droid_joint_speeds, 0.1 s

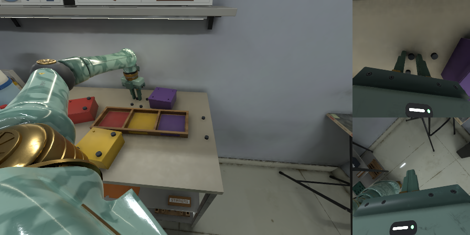R joints 121 130 -86 126 -112 99 -43, 294 -530 123, 49 9 -86, 16 -99 -1, 0. L joints 107 78 -103 68 124 -99 42, 468 623 12, 0 1 -100, 37 -93 0, 28. Torso joints 235. Base. Head 42 43. Camera 172 55 414, 54 49 -68, 67 -74 0

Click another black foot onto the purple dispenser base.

[0.00, 0.01, 0.00, 0.00, 0.00, 0.00, -0.01, 1.00, 0.03, 0.01, 0.02, 0.00, 0.06, -0.09, 0.03, 0.94, 0.000, 0.000, 0.000, 0.00, 0.00, 0.00]
